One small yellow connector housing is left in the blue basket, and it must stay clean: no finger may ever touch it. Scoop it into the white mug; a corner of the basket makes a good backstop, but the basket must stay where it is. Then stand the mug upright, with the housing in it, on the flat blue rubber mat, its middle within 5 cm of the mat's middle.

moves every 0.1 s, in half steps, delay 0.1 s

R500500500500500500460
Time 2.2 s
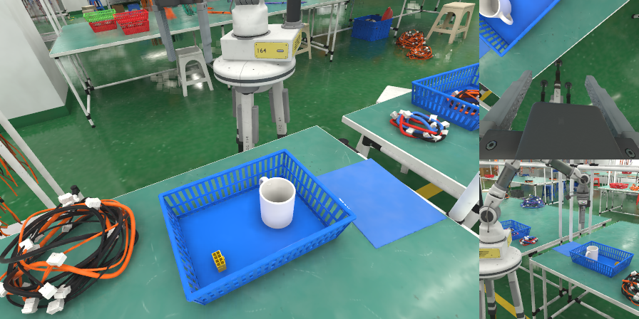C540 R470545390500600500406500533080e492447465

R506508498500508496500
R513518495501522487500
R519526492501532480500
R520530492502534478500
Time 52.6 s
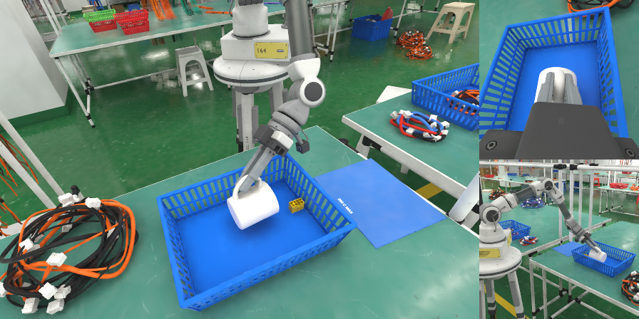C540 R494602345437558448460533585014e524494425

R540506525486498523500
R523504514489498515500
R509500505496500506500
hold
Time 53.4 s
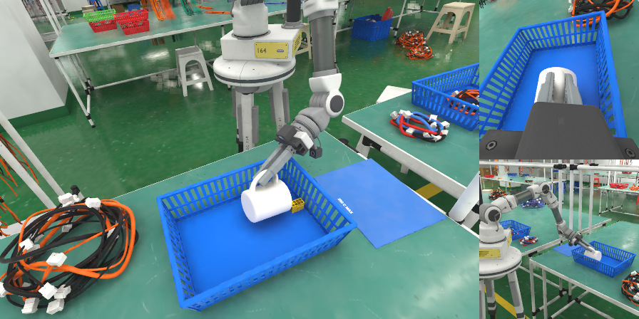C540 R503603350430542442453534582014e537501426

R516502507
R513502505
R510502504
R509502505
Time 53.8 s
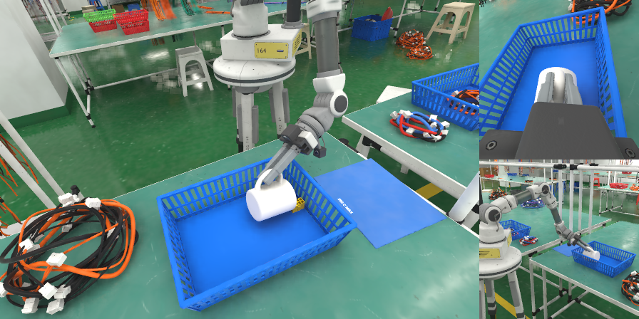C540 R506604352430542442454534582014e538502427

R508502503
R505502502
hold
hold
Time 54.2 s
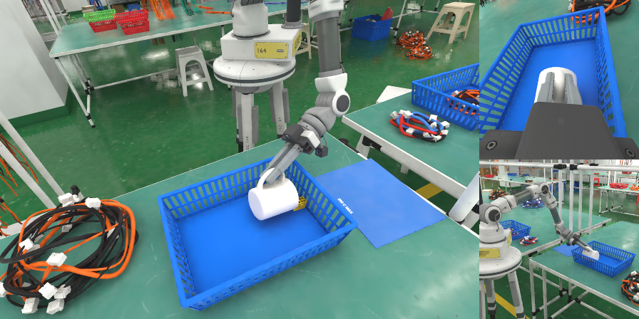C540 R507604352430542442454534582014e539502427

R506500500500496504500
R510500498499494507500
R514498492499494509500
R515498485502498510500
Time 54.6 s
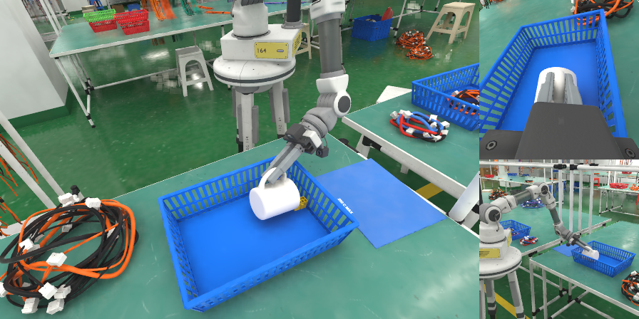C540 R508603352430539441451534580014e540503427

R518498482506504510500
R519498484508506510500
R517500489504506509500
R514500497499506507500
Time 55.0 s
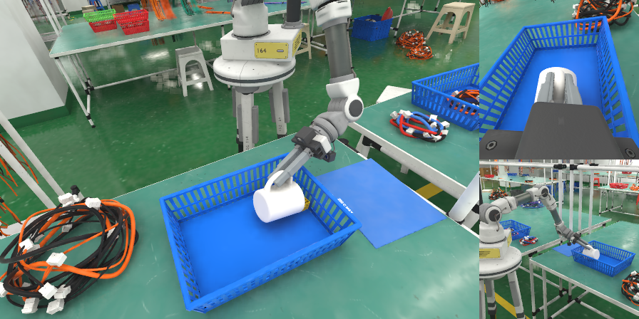C540 R511603349425537444451526583014e542507427

R509500505494504502500
R505502511491502499500
R500502515490502497500
R499504520491502495500
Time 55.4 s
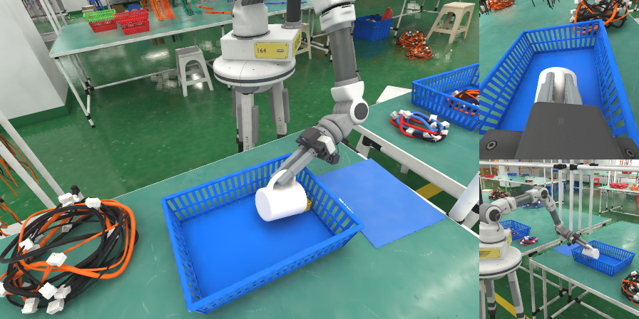C540 R513602350423532445453529583014e544510427

R497504519493504494500
R498504516495506493500
R498506512497508493500
R500506506499510492500
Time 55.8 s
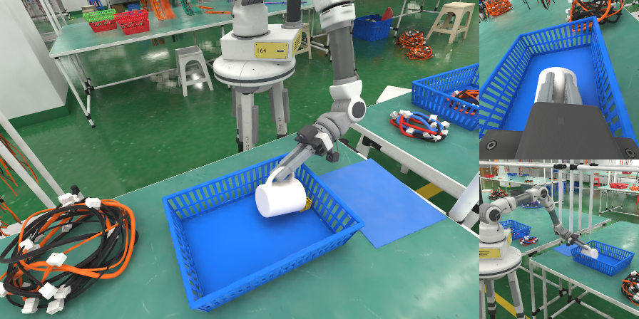C540 R512603353423533446457536583014e544508428

R504506500501512493500
R507506495503510492500
R503506492504508490500
R501506491505508487500
